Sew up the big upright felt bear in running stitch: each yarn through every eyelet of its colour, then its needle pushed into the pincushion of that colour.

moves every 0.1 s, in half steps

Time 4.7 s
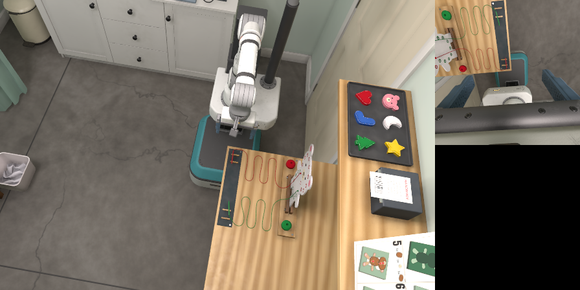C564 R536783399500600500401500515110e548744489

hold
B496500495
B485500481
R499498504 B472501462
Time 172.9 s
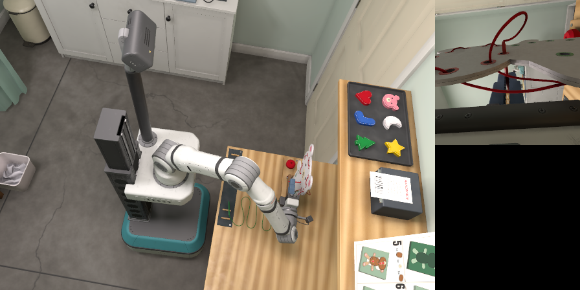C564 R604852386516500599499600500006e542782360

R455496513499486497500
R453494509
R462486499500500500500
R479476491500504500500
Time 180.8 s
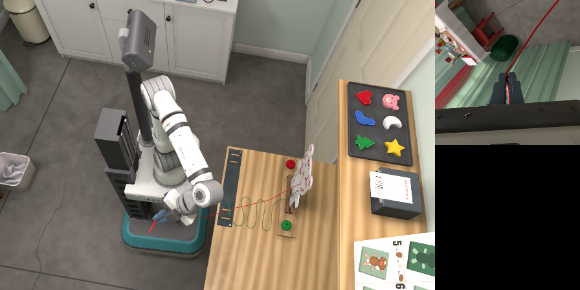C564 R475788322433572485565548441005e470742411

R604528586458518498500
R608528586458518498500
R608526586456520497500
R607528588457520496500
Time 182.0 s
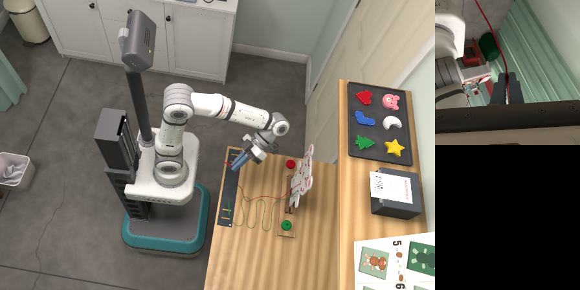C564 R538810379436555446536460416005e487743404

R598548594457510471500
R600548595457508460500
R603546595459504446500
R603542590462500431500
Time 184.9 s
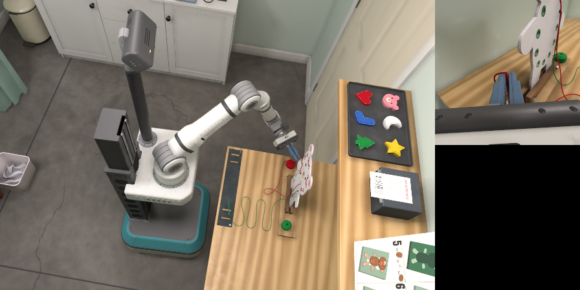C564 R621878421551517416415500448005e548789445

R497522505
R497524505
R494524508503500502500
R493520510508500506500
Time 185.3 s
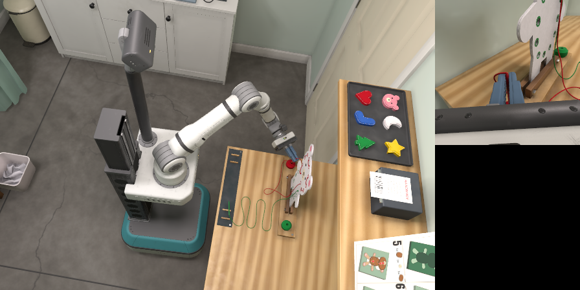C564 R620883423551518416415500448005e549793447

R492520512510500507500
R494522508508500506500
R497522505
R499518502502500501517
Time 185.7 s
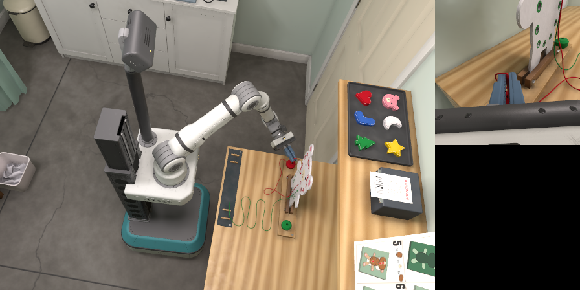C564 R620887424551524417415500448005e549793448

R499510502
hold
R500504500
hold
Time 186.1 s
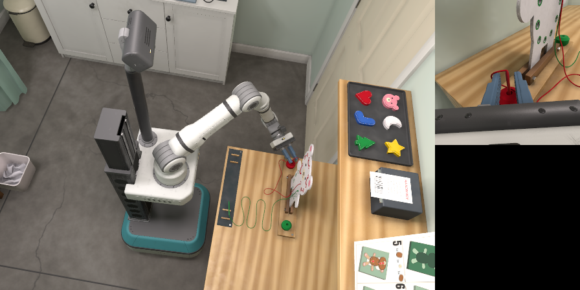C564 R619889424551524417415500448023e549794448

hold
R499498502
R496498507
R491496513
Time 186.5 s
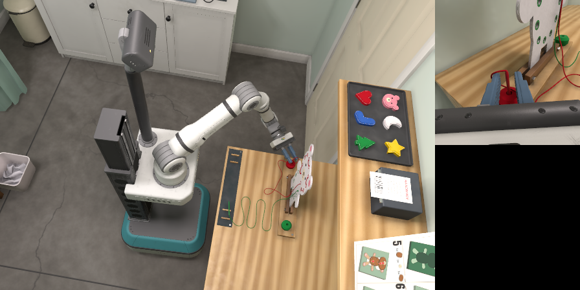C564 R619889425551524417415500448023e549794449

R486492524
R479488534
R476488539
R476488537
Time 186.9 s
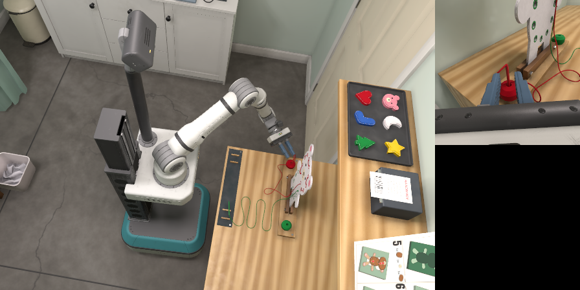C564 R615887431551524417415500448023e546793452

R481490528
R488494518
R496498509
hold
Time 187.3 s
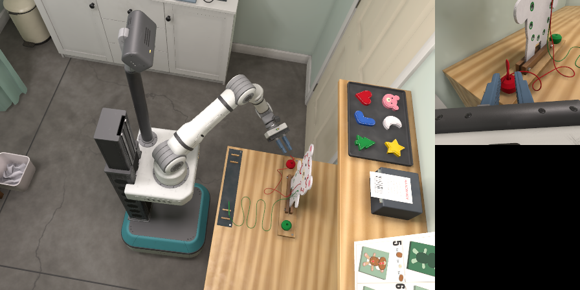C564 R612885436551524417415500448023e544792455

R500500500
hold
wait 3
R493500493502502504495
R487502484504504508500
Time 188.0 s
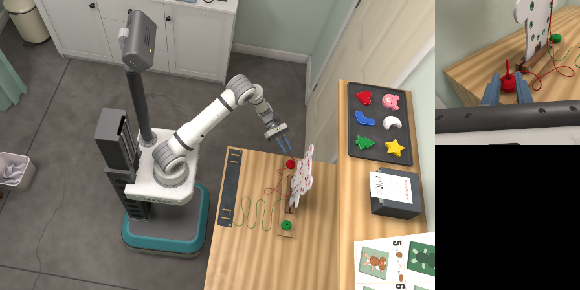C564 R612886435550525417414499448023e544792454

R475502469508510513500
R464504457513514521500
R449506440517520528500
R435508425523524534500
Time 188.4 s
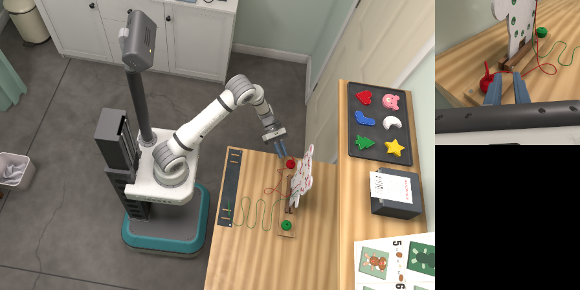C564 R605887426537538416411491456018e542785448

R422512415529528539500
R416514410535530538500
R411516410541530537500
R410518411544530532500
